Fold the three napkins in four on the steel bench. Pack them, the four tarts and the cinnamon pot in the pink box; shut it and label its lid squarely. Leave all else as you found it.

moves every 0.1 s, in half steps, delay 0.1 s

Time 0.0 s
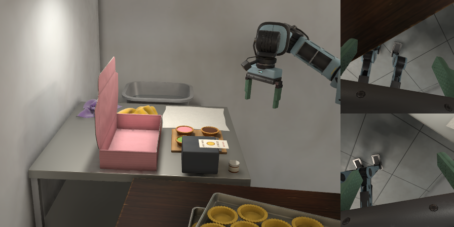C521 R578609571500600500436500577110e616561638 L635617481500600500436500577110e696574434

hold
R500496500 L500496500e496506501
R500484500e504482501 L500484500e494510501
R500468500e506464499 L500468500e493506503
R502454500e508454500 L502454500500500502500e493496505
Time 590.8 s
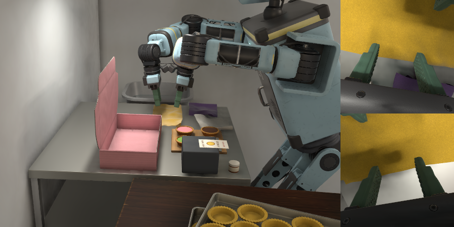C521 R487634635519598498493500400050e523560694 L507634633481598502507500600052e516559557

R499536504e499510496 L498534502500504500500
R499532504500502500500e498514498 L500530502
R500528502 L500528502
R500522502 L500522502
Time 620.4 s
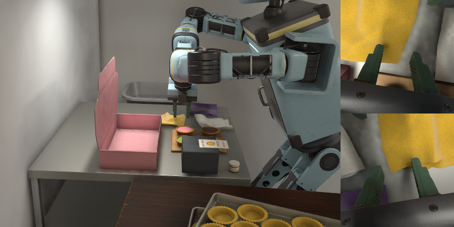C521 R512637624499598481400500505041e527554704 L511637605501598519600500495039e520566519

R504522499 L504522499
R502522498 L502520498
R500518498 L502520498
R500518500 L500518500e499504504
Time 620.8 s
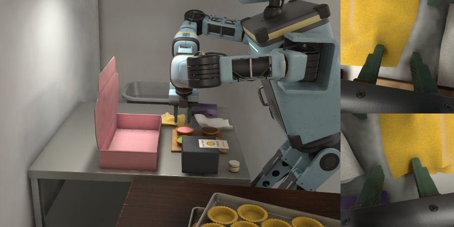C521 R513641624499598481400500505041e526556704 L512641605501598519600500495039e520568519

R500516500 L500516500e499502506
R500514500 L498514500
R500512500 L500512500
R500510500 L500510498
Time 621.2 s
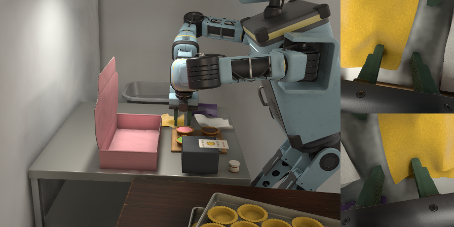C521 R513645624499598481400500505041e526558703 L512644605500598519600501495039e520569520

L500512498498500498500
R500510502500500498495 L500510498498500498496
hold
hold
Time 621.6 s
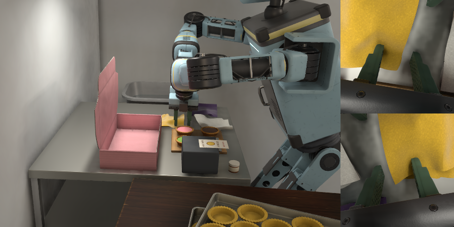C521 R512645624498598481400499505041e526558703 L511645605500598519600501495036e520569520

hold
R502510500500500498495 L502510498501500496496
hold
R504510501498500498496 L502510498499500496495
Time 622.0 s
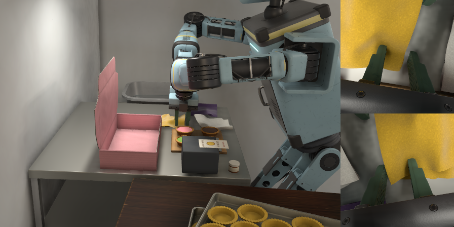C521 R512645624498598481400499505032e526558703 L511645605500598519600501495032e520569520

hold
R504510501501500496497 L502510498498500498500
hold
R504510501501500496497 L502510498498500498494
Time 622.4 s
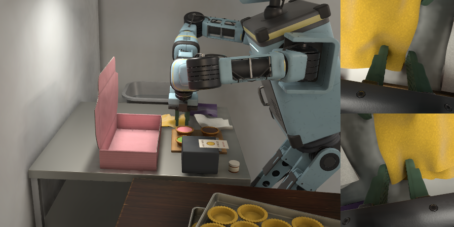C521 R512645624498598481400499505025e526558703 L511644605500598519600501495027e520569520

hold
R502510502500500498495 L504510499501500496495
hold
R503510503501500496495 L502512498498500498495
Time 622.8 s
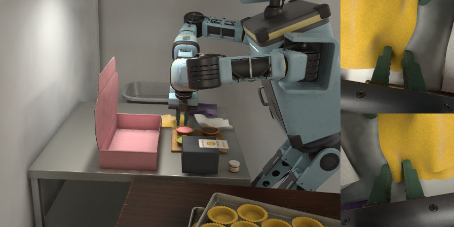C521 R512645624498598481400499505018e526558703 L511644605500598519600501495018e520569520

L502512498498500498500
R502510502500500498495 L502510498498500498495
hold
L500512498500500498496
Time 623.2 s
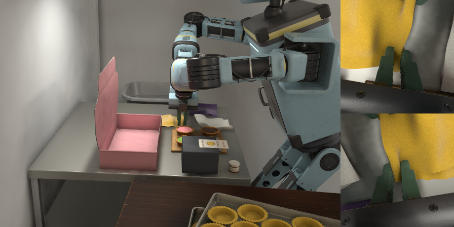C521 R512645624498598481400499505013e526559703 L511644605500598519600501495011e520569520

hold
L503512497498500498500
R502510502500500498490
hold
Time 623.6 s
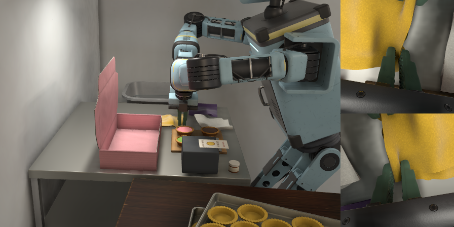C521 R512645624498598481400499505004e526559703 L511644605500598520600501495008e520569520

R502510502500500498506
R502510502500500498495
R502508502 L501510496
hold
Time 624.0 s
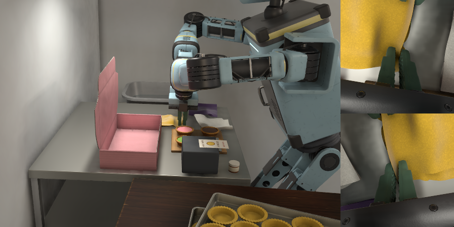C521 R512645624498598481400499505007e526559703 L511644605500598520600501495008e520569520

R502506502 L501508496
hold
R500504502 L502506498
hold
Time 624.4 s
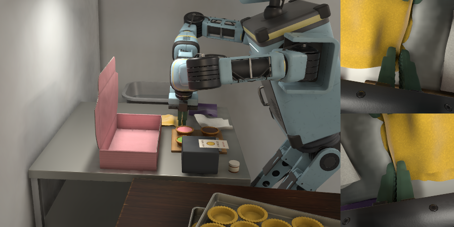C521 R512645624498598481400499505003e526559703 L512644605501598519600500495007e520569520

L500506498
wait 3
R500498502 L500500498
R500490502e500488498 L498494498
R498482502 L497486497
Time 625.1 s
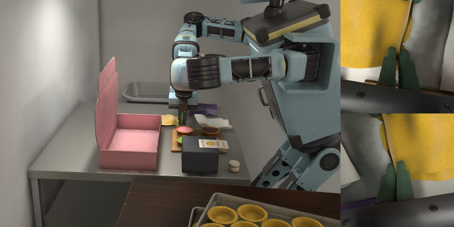C521 R512644624499598481400500505003e526558703 L512644605501598519600500495006e520569520

R496478501 L496480499500500500495
R496476501 L496474499
R494474501 L496474501
R496472501 L496474501
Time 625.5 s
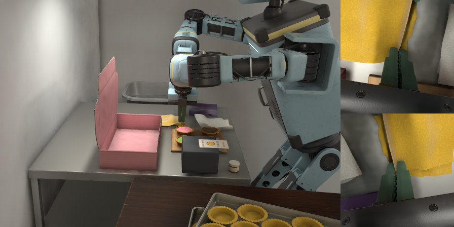C521 R512639624499598481400500505003e527555704 L511639605501598519600500495002e520567519

R496474501 L496474501
R496476499 L496474499e500480500
R496478499 L496478499
R496484501 L496484499
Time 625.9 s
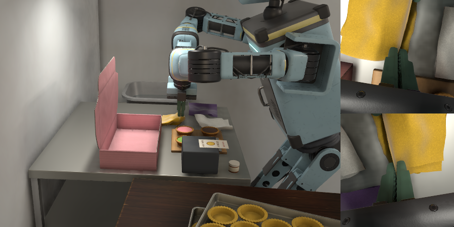C521 R510633624499598481400500505003e528552705 L510633605501598519600500495002e520562519

R498490502e502488498 L498490502
R498496500 L498496500
hold
hold
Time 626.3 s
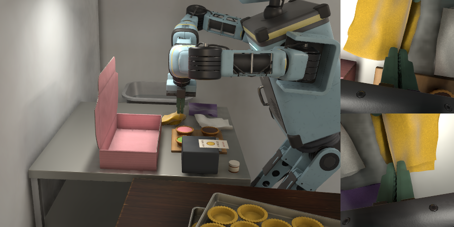C521 R510631624499598481400500505003e528551705 L509631605501598519600500495002e520561519

hold
R500492502 L500492502
R498484502 L500486502
R498478502 L498480502
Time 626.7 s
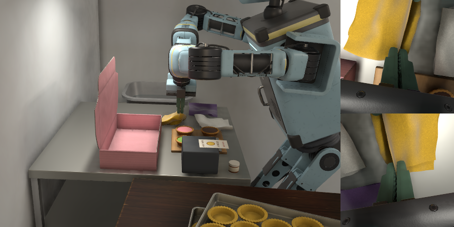C521 R510630624499598481400500505003e528550705 L509630605501598519600500495002e520561519

R498476502 L497476503
R497472503 L495470503
R497468503 L495468503
R495466503 L495466503
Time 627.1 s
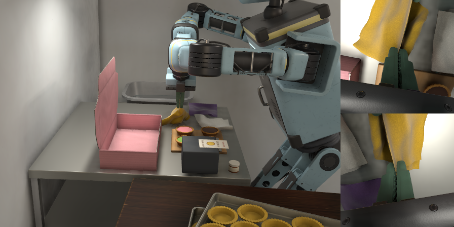C521 R509625625499598481400500505003e529548706 L508625605501598519600500495002e520559519

R495464505 L495464503
R495462505 L495462503
R495462503e505478503 L495462505
R495464505e508478502 L495462503e501486504
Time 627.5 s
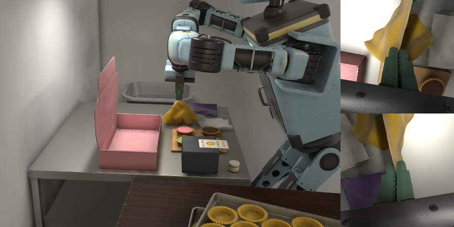C521 R508616626499598481400500505003e531544708 L507616606501598519600500495002e521554520

R495464503e506482501 L495464503e501480504
R495466503e504486501 L495468503e501478504
R495468503e507488504 L497470503e503478505
R495470503e506486501 L497470503e502486502
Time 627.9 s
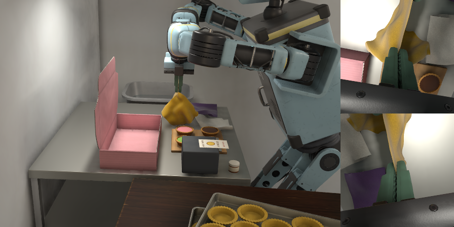C521 R507609626499598481400500505003e532541708 L506609607501598519600500495002e521551520

R497478503 L496478501e502490500
R498484502 L498484502
R498488502 L498486502
hold
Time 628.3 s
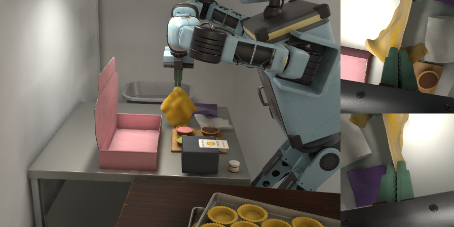C521 R506604627499598481400500505003e533538709 L506604608501598519600500495002e521548521

R500496500
hold
hold
hold
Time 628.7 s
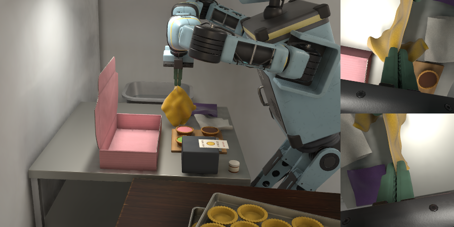C521 R506604627499598481400500505003e533538709 L505604608501598519600500495002e521548521

hold
hold
hold
hold
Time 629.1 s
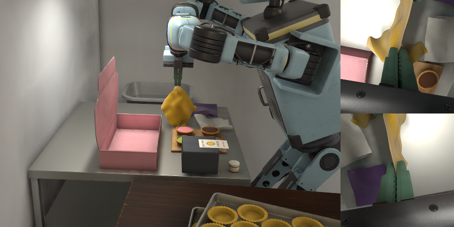C521 R506604627499598481400500505003e533538709 L505604608501598519600500495002e521548521

hold
hold
hold
hold
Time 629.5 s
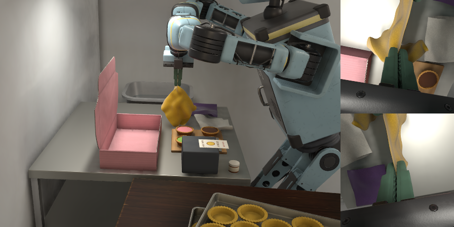C521 R506604627499598481400500505003e533538709 L505604608501598519600500495002e521548521

hold
hold
hold
hold
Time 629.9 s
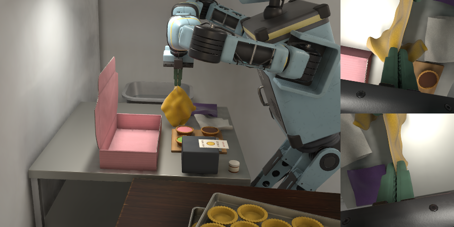C521 R506604627499598481400500505003e533538709 L505604608501598519600500495002e521548521

hold
hold
hold
hold
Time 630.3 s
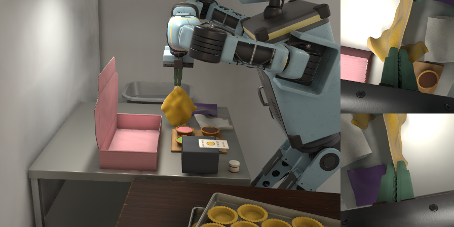C521 R506604627499598481400500505003e533538709 L505604608501598519600500495002e521548521

hold
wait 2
R496502501496500499500 L498498502498500500500
R493502505492500500500 L495496503496500499500
R490502506490502500500 L490494506492500500500
